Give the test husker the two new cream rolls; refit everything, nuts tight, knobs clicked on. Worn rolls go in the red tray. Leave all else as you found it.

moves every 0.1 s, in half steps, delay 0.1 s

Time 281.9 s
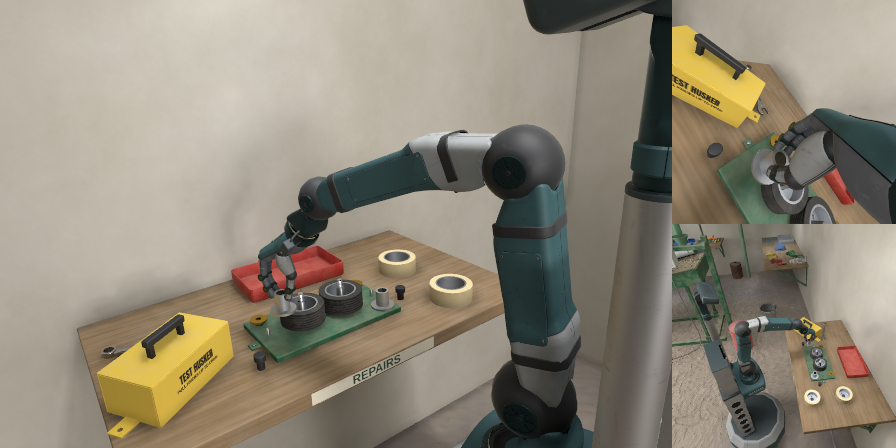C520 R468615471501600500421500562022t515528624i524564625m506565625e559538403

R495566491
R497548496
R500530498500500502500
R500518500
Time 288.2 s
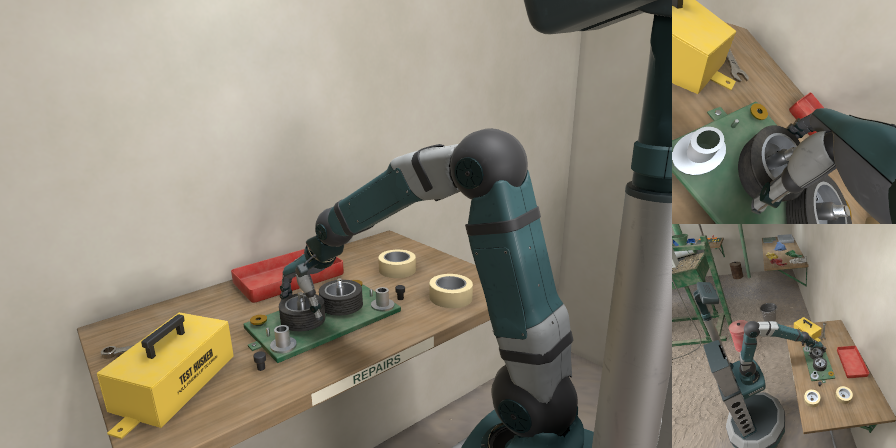C520 R476631490500600500432500574096t515492624i521605624m504602626e552540413

hold
R500498500
R500492500
R500486500
R500480502
R500476502
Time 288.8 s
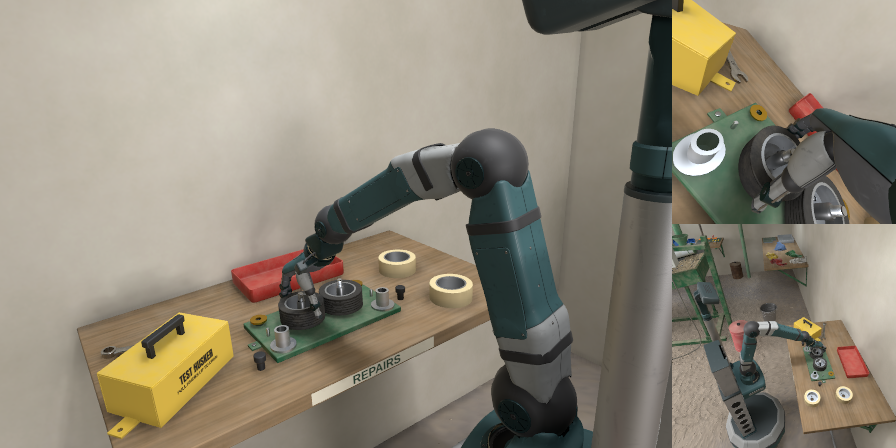C520 R476630490500600500432501574096t515492624i521605624m504603625e552540413

R500472500
R500468500
R500466500
R500466500
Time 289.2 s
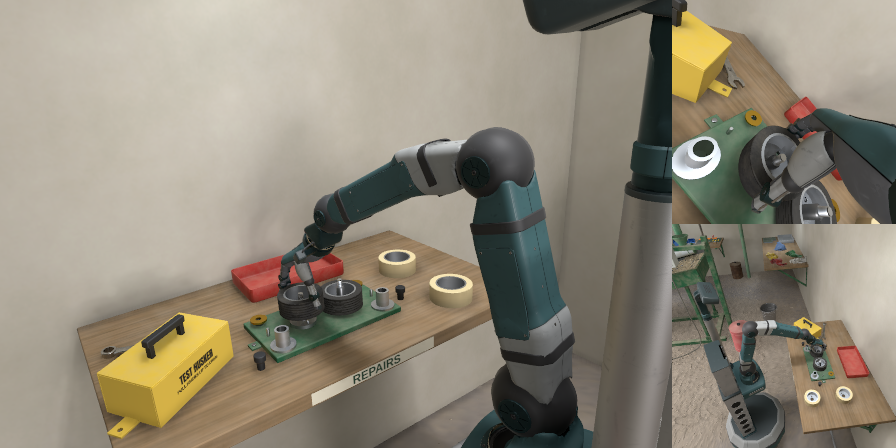C520 R476624490500600500432500574096t515492624i521605624m504603625e554540411

R500462500
R500454500m501489501
R502452500
R502468500
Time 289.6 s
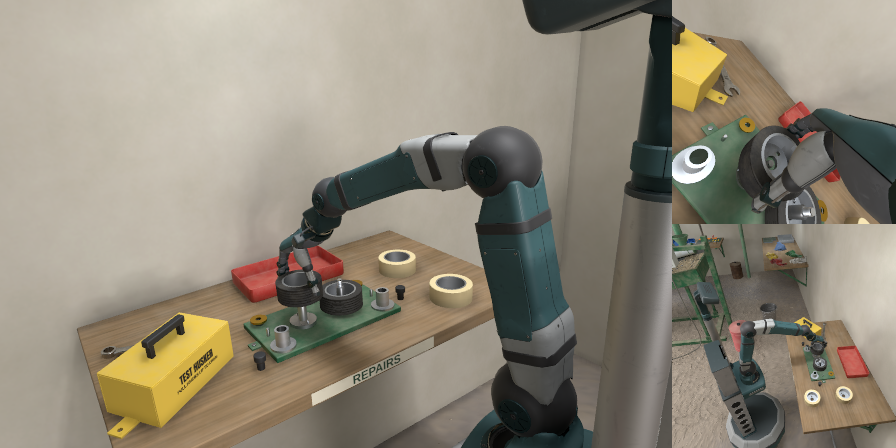C520 R476615490500600500432500574096t515492624i521605624m504603626e555539409

R500488500
hold
hold
R492492517500502500500
R482488539
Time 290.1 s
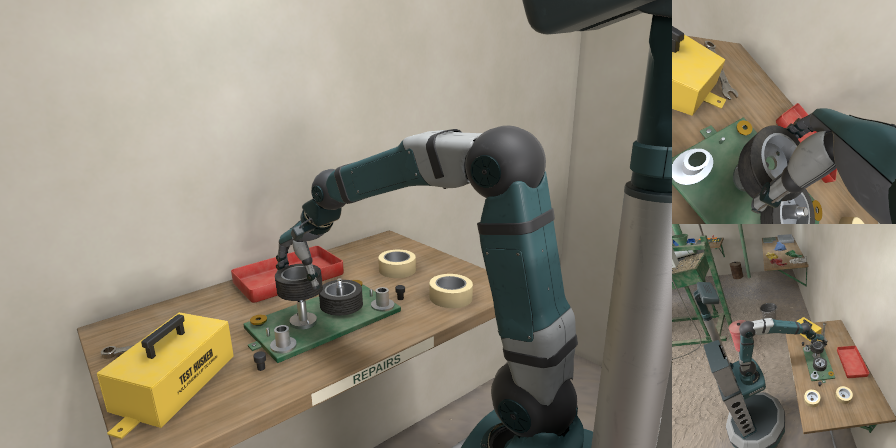C520 R476613490500600500432500574096t515492624i521605624m504603626e556539408

R469490565500504500500
R462494582500506500500
R457500595500506502500
R454504600502506502500
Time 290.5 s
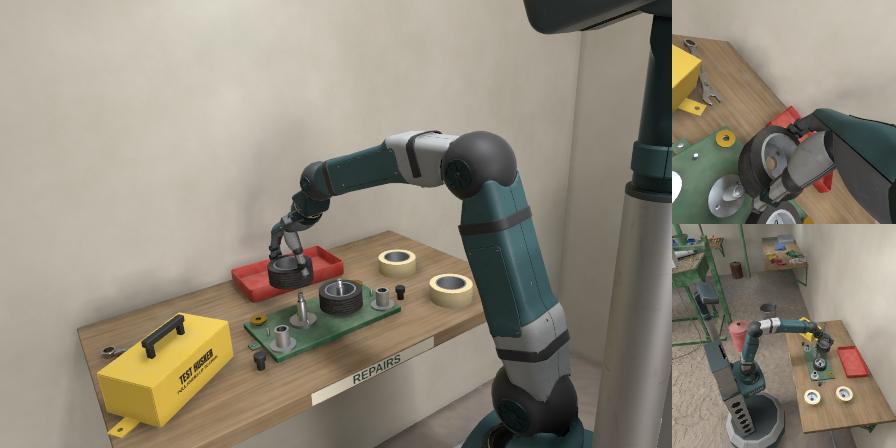C520 R470611503501600499434501576096t515492624i521605624m504602626e548542418

R454508602
R454512602502504500500
R454518602502504502500
R454524598502504502500
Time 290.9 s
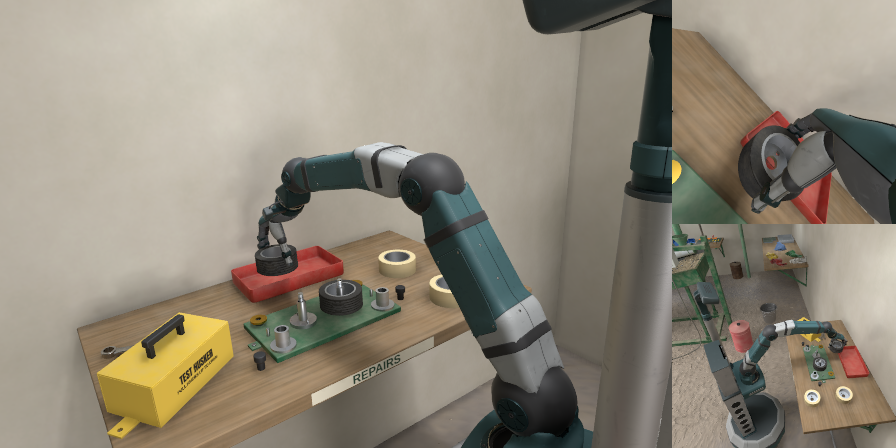C520 R459613524501600499437501578096t515492624i521605624m504602626e535554436

R460532587502504502500
R468542571
R480546545
R491550522
